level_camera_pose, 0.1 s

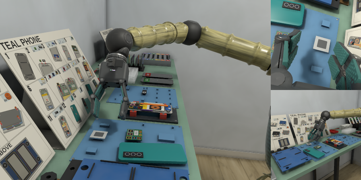R -64 272 569, -7 77 -64, -99 1 12, 67. Camera 338, 1 34 94, 100 -4 0
R484568392493577436401501512067

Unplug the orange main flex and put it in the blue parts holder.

R493566400494582443401501513091
